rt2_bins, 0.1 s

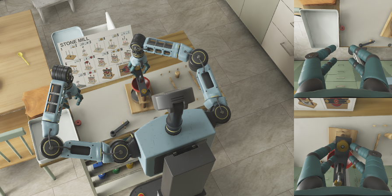R 542 -30 189, 0 0 -100, -1 -100 0, 32, tips 18 -24 131, 19 24 131, -19 24 131, -19 -24 131. L 403 360 300, 0 -1 -100, 0 -100 1, 31, tips 19 23 131, 19 -24 131, -19 -24 131, -19 24 131. Base. Camera -532 362 1649, 51 -21 -83, -37 -93 1

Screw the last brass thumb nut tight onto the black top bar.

0 129 125 128 128 127 172 181 128 128 128 128 128 128 128 128 128 128 128 128 128 128 128 128 128 128 183 128 128 128 128 128 128 128 128 128 128 128 128 128 128 128
